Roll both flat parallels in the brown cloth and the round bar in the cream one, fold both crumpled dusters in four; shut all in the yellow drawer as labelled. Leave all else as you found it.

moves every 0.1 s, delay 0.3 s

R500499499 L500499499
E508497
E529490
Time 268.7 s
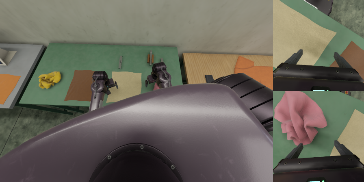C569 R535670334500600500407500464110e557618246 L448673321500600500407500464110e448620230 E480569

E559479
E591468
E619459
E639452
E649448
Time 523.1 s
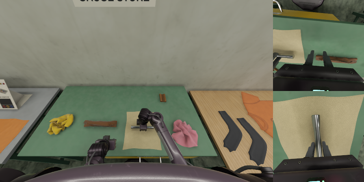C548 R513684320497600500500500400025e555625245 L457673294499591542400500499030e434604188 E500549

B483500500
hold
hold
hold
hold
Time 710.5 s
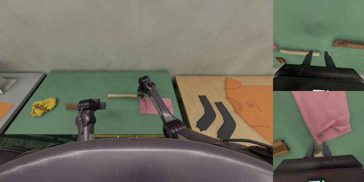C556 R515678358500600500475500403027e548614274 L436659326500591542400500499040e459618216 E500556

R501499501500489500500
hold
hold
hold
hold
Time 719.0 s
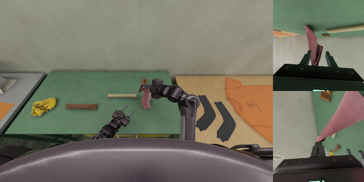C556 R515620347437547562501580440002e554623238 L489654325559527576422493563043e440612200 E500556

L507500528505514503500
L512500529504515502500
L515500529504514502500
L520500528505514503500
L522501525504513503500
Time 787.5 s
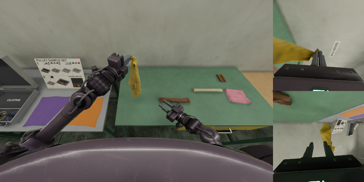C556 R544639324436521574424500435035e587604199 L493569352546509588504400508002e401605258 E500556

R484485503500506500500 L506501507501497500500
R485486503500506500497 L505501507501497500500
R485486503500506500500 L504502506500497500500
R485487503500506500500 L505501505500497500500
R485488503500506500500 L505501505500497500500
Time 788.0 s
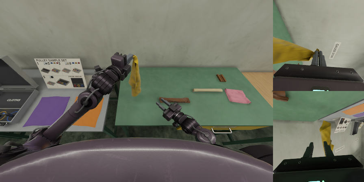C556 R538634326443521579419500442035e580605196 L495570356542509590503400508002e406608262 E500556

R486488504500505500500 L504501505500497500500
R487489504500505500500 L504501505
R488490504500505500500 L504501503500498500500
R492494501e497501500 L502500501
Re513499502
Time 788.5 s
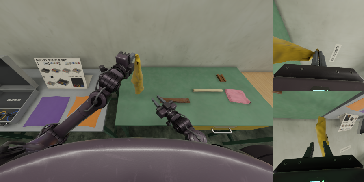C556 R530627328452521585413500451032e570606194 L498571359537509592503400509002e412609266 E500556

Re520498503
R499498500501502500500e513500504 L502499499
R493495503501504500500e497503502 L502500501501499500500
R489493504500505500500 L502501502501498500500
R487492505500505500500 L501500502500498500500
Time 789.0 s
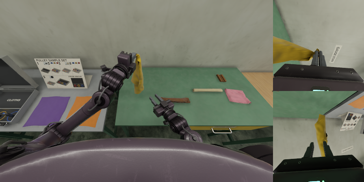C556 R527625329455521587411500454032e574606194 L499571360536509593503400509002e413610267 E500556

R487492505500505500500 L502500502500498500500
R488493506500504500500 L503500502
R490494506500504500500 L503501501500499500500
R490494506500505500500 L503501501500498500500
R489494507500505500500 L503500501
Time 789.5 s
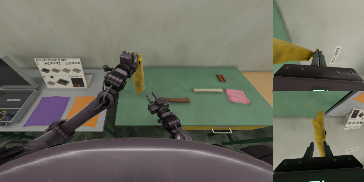C556 R521621333463521591407500463032e565608195 L500572362533509594503400508002e416610269 E500556

R489495507500504500500 L502500500501499500500
R490495507500504500500 L501500500501499500500
R491496507500504500500 L502500500500499500500
R493497506500503500500 L502500499500499500500
R497499502500502500500
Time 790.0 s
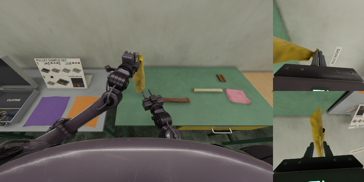C556 R515619337471521593405500470032e554610198 L501573363531508595502400508002e419610271 E500556

R500499499
hold
hold
hold
L501499499
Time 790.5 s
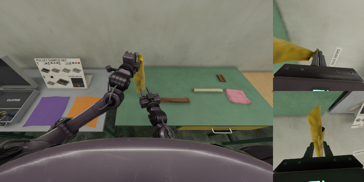C556 R513618339474521594404500473032e550610199 L502573363530509595502400508002e419610272 E500556

hold
L501499499
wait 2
R498501505500502500497e499505508
R495502510500505500500e498509515
R495502512500506500500e496509516
R496502511500505500500e494507515
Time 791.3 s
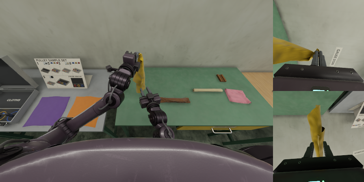C556 R513619340475521594403500474032e550611200 L502573363530509595502400508002e420610272 E500556

R496502510501504500500e494506514
R496502509500504500500e496506514
R497501508e498507515
R498501508500502500500e500507514
R498502508
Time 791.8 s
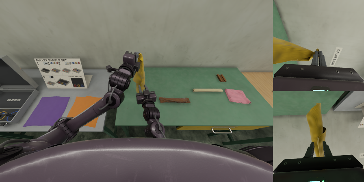C556 R510621346484521596401500484029e548615208 L502573363530509595502400508002e420610272 E500556

R499501509
R499501509
R499501508
R499501507e502504511
R500501506e506505512
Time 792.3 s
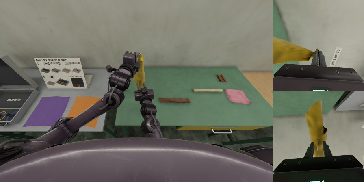C556 R509621352486521597401500485029e547618214 L502573363530509595502400508002e420610272 E500556

R500501504e508504511
R500500502e507503508
R501499500
hold
hold
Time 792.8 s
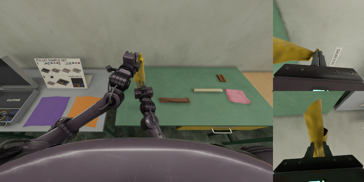C556 R508622355486521597401500485029e549620219 L502573363530509595502400508002e420610272 E500556

R500499499500500500492
hold
hold
hold
R501500499500500500493
hold
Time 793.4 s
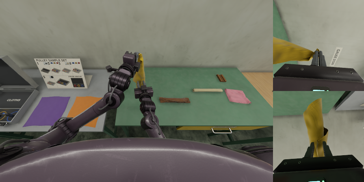C556 R508622355486521597401500485021e550620219 L502573363530509595502400508002e420610272 E500556

hold
R500499499501500500495
hold
hold
hold
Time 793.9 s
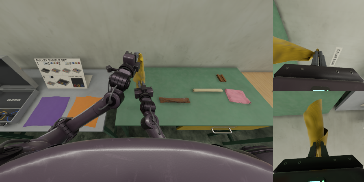C556 R508622355486520597401500485008e550620219 L502573363530509595502400508002e420610272 E500556

hold
hold
hold
hold
hold
hold
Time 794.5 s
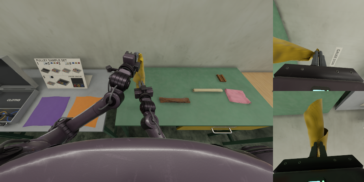C556 R509622355486520597401500485008e550620219 L502573363530509595502400508002e420610272 E500556

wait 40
R501499498500500500497
hold
hold
hold
hold
R500499499500500500497
hold
hold
hold
hold
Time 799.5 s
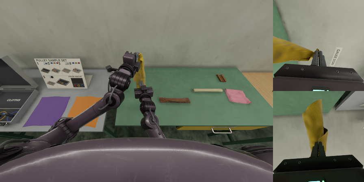C556 R508622355486521597401500485002e550620219 L502573363530509595502400508002e420610272 E500556

hold
hold
hold
hold
hold
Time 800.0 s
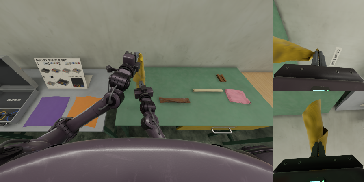C556 R508622355486521597401500485002e550620219 L502573363530509595502400508002e420610272 E500556

hold
hold
hold
hold
hold
hold
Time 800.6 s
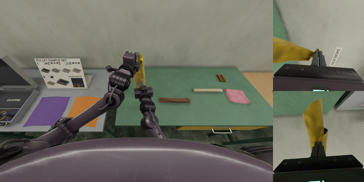C556 R508622355486521597401500485002e550620219 L502573363530509595502400508002e420610272 E500556

hold
hold
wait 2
Le495495506
Le484484516
L501499499e478475522
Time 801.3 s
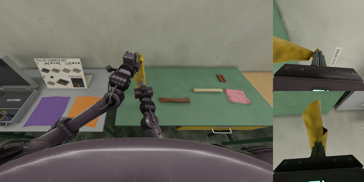C556 R508622355486521597401500485002e550620219 L502573363530509595502400508002e420610272 E500556

L501500499e478471522
Le480470520
Le483470519
Le485470518
Le487470516
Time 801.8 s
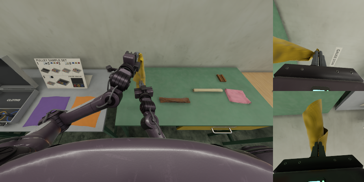C556 R508622355486521597401500485002e550620219 L502573363530508595502400508002e409597282 E500556

Le489470514
Le490469513
R501500499 Le492469512
Le494470511
Le495471509
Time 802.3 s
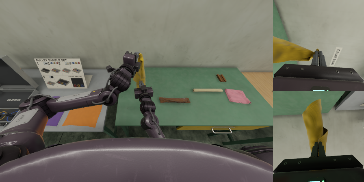C556 R508622355486521597401500485002e550620219 L502573363530508595502400508002e403580291 E500556

Le497470509
Le498469507
Le499470505
Le500472506
R503498498500499497500 L499501498496501497500e492490494
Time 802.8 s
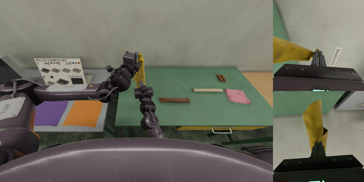C556 R509622355486521597401500485002e550620219 L502573363530508595502400508002e400563296 E500556

R506496498501497492500 L496504498490502493500
R508495497501497489500 L493507497488502491500
R508495497501497489500 L492508497487503491500
R508495498501497490500 L493507498487503490500
R509495499501497490500 L493508498487502490500
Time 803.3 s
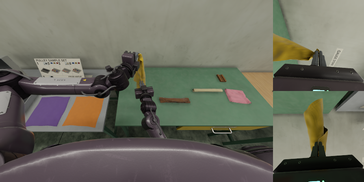C556 R511621355485521596402510482002e553620219 L500575363533516593493402520002e395562292 E500556

R509495499501497489500 L494507498487502491500
R508495498501497490500 L495506498486502491500
R507495498501497490500 L495506497486503490500
R507495498501497490500 L495506497487503490500
R507494498501497490500 L495506497487502491500
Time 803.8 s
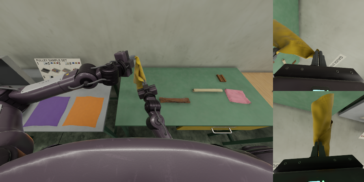C556 R514619355484523596407528477002e560621221 L496578363540530586478411541002e390568285 E500556

R507495498501497490500 L496506497487502491500
R507495499501497491500 L497505497487500490500
R506495499501497491500 L497504497487497491500
R506495499501497491500 L497505498487496492500
R505495499501497491500 L497504498487496492500
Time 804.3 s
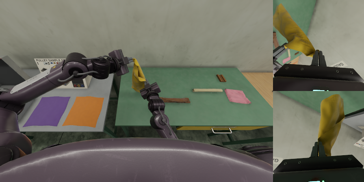C556 R518617354482524595415546473002e566621222 L493582362551542575465430562002e388567282 E500556

R505494499501497491500 L497504497487496491500
R505494499501497491500 L497504498487496491500
R505495499501496491500 L497505498487496492500
R505494499501497491500 L497504497487496492500
R505494499501497491500 L497504497487495492500
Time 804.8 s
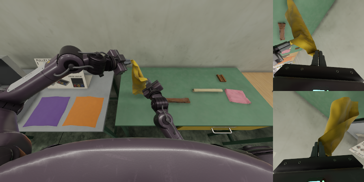C556 R520614354481526595426560469002e571621224 L491585361553551568450455574002e388567282 E500556

R504494499501497492500 L497504497487495492500
R505495499501497492500 L498503497487496491500e500498501
R505494499501497491500 L498504497487496491500
R504494499501497491500 L498504497487496491500
R504494499501497492500 L498503497487496491500
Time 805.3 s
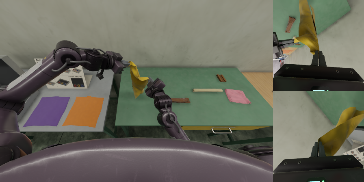C556 R523611355480527594441573466002e576620227 L489588360558558557437487577002e388567282 E500556

R504495499501497492500 L498504497487496492500
R505495499501497492500 L498504497486495492500
R505494499501498492500 L498504497486494492500
R504494499501498492500 L498504498487492493500
R504495499501497492500 L498504497488492493500
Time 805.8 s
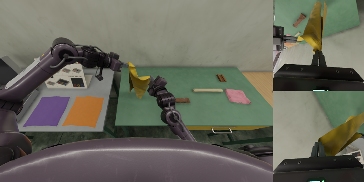C556 R525608355479529593454581464002e581619230 L487590359563561548432514572002e388568282 E500556

R504495499501497492500 L497504497487492493500
R504495499501497492500 L497504498487491493500
R504494499501497492500 L498504498487491494500
R504494499501498493500 L498504497487491494500
R504495499501498493500 L498504497487491493500
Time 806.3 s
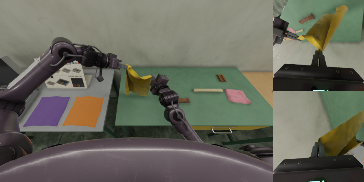C556 R527605355479531593470588464002e585618233 L485593359565563541426543551002e388569281 E500556

R503495499501497492500 L498504497486491493500e499498500
R503495499501497492500 L497504497486491493500e499495501
R504495499501498493500 L498503497487491493500
R504494499501498493500 L498504497487491493500
R503494499501498493500 L498505497486491494500
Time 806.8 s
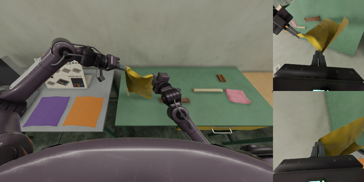C556 R529603355479532592484592464002e589616235 L484595358567565536426561527002e388569281 E500556

R503495499500497493500 L498504497486491494500
R503495499500497493500 L498504497487491493500
R503495499501498493500 L498504497487491493500
R502496499501499495500 L499502497490494495500
hold
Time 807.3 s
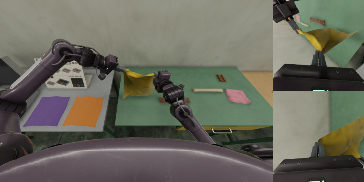C556 R530600355479534592500594465002e593615238 L482598357570565531434575494002e388571280 E500556

hold
hold
hold
L500500499500499500500
hold
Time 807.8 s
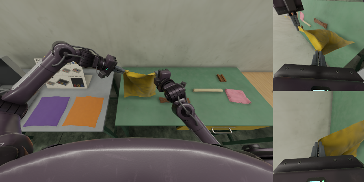C556 R531599355480534592504594466002e594614239 L482599356571564529438576484002e388572280 E500556

hold
hold
hold
hold
hold
